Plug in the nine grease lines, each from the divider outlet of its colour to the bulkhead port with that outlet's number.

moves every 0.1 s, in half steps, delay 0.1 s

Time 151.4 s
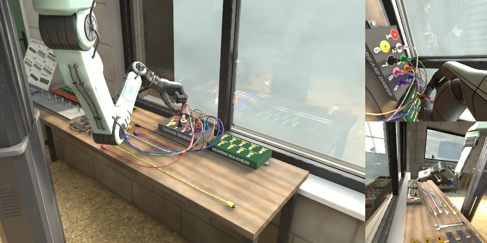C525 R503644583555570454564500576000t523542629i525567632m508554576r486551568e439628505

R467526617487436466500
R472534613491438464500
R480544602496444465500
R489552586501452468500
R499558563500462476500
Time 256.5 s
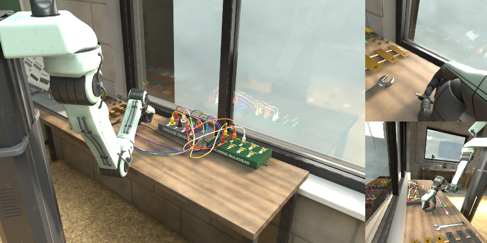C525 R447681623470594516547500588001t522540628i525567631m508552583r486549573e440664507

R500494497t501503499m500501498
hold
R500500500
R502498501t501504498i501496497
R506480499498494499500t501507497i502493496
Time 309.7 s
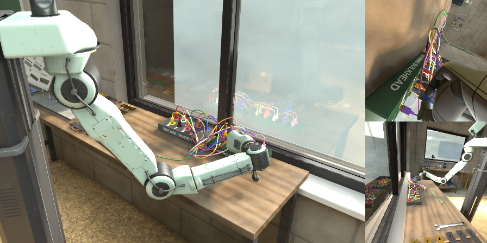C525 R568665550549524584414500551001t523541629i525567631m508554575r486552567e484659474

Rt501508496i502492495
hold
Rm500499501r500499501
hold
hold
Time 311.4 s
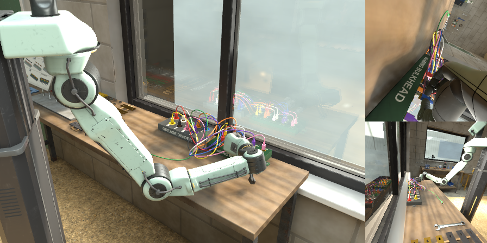C525 R566668552550522584414500551001t523541629i525567631m508554575r486552567e481661474

R500512500
R500512500t501510496i501490494
Rt502513494i502488493
Rt502515493i503486492
Rt502517492i503484491
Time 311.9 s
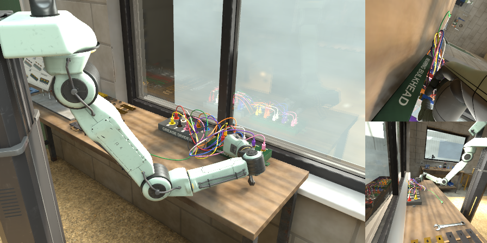C525 R566670552550522584414500551001t522541628i525567631m508554575r486552567e481661474

Rt503519490i503482489
Rt504524487i505477485
R500508500t506530481i506471478m500500501
R500510500t506531479i507470476
R502512501t506532479
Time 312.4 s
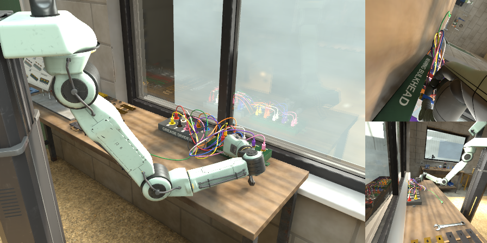C525 R566670552550522584414500551000t521542629i524568632m508554575r486552567e481661474

R502514501
R502516501i508469475
R503518500t507532478m500500499
R503520500
R504522501
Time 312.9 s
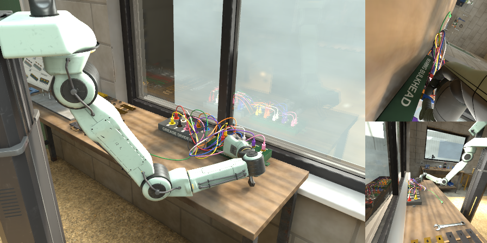C525 R566671552550522584414500551000t520543629i524568632m508554576r486552567e481661474

R504524501
R504528501
R504526501
R504526501
hold
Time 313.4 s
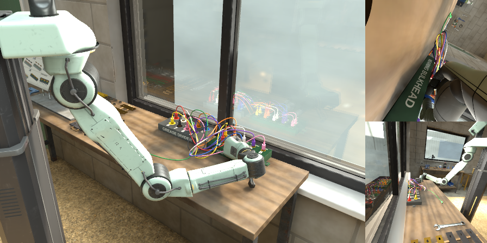C525 R566672552549521584414500551000t519544628i524569632m508554575r486552567e481661474

hold
R502514501
R502504501
R500498503
R499494502
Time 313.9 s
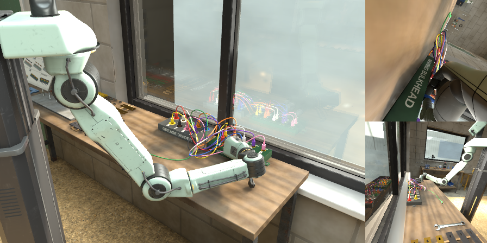C525 R566672552549522584414500551000t519544628i524569633m508554575r486552567e481661474

hold
Rt506528481i507469477
R500496500t507531478i508467474
hold
hold
R500500500
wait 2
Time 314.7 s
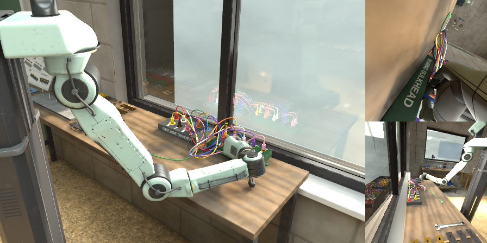C525 R566672552550522584414500551000t521544629i524569633m508554575r486552567e481661474

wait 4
R500500500
hold
Rt506530479i507468475m500500501
Rt505520488i505479484m500499505r500499504
R499498502t503502498i501497495m500499510r500499506
Rt502491502i499508498m499501509r500496509
Rt502490501i499510498m500499505r500497508
Rt501490501i499510499m500500503r500499506
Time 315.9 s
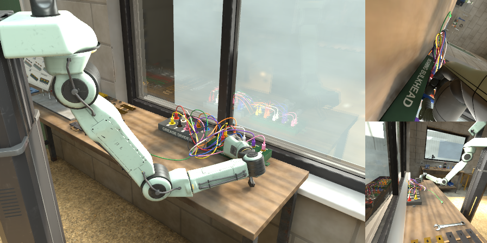C525 R566671552550522584414500551000t522542628i524570630m508553584r486550573e481661474

Rt500496499i499504500m500500503
Rt500500499m500500504
Ri500499501r500500501
R500500497t500501500
R496500492i500499500
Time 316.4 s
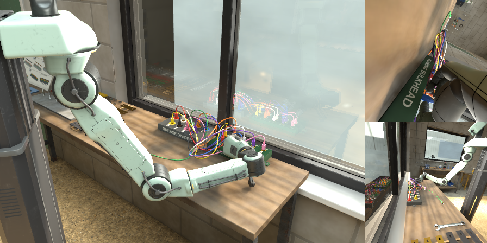C525 R566671552550522584414500551013t523534629i523579630m508553589r486549579e481661474

R489496482
R481488471499500502500
R471476462496500502500
R461460459491498506500
R449446468485500511500
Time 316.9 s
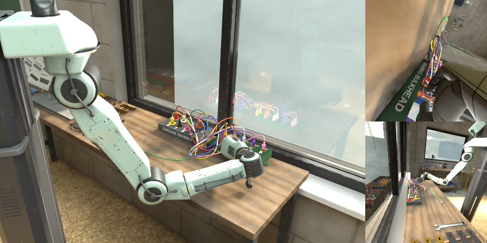C525 R563670547550523584414500551012t523534629i523578630m508552589r486548580e477663471

R444434479479502515500
R433436493475508517500
R425444508473512520500
R417456516472518524500
R409468523473526527500
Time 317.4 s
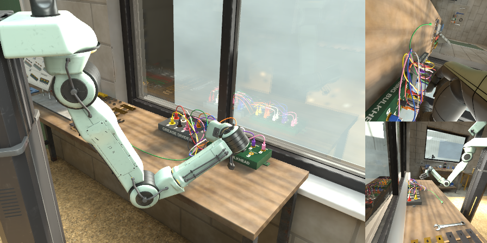C525 R545654541549547573417499556012t523534629i523578630m508552589r486548580e471666472

R403478528473532530500
R398490532475536534500
R397500534477538535500
R398506535479540536500
R403510535480542538500
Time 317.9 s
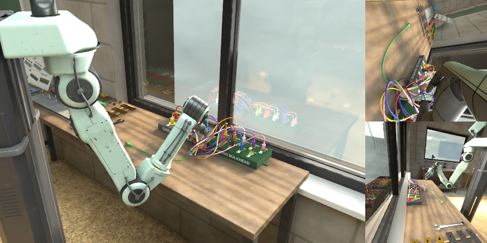C525 R518650548549576541440495580012t523534629i523578630m508552589r486548580e460669478

R404514537483544540500
R406520538485546541500
R406524538488546543500
R407526536493546544500
R408528535495548544500
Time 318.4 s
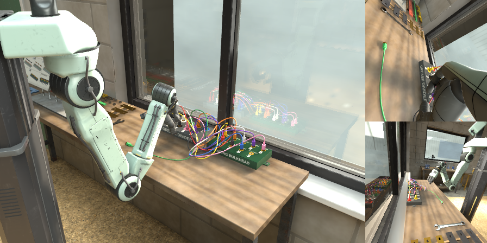C525 R490656556527596510482495598012t523534629i523578630m508552589r486548580e450670485

R407532536498548543500
R409538537503548544500
R413544535505546544500
R418548532508542540500
R431548524511532533500
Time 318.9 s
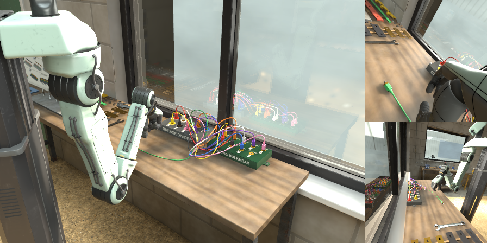C525 R463666566489599505529499596012t523534629i523578630m508552589r486548580e439673480

R445544517511522525500
R463538513509512519500
R479530509506506512500
R489516505
hold
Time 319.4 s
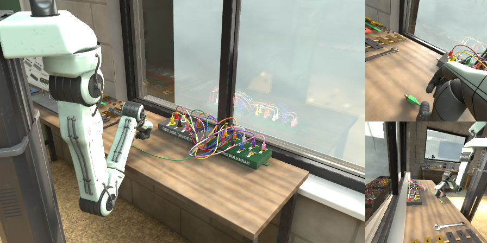C525 R449676571471594515546501589012t523534629i523578630m508552589r486548580e433674468

R500500500
hold
R500500500
R492504504500498500500
R481510509
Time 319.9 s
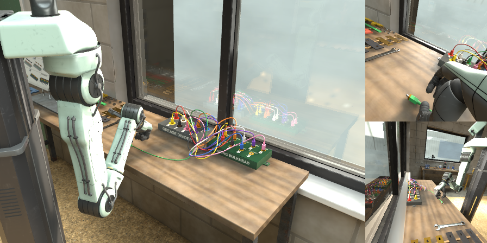C525 R448677572469594516546500589012t523534629i523578630m508552589r486548580e432674467

R477516511500496500500
R479522509
R485524507500498500500
R489520505
R494516501
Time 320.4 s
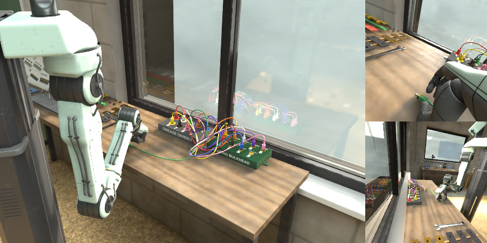C525 R443683574469594515544500590012t523534629i523578630m508552589r486548580e432674465

R498512499
R500506500
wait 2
Rt500501500i500499500
Rt500504500i501495500
hold
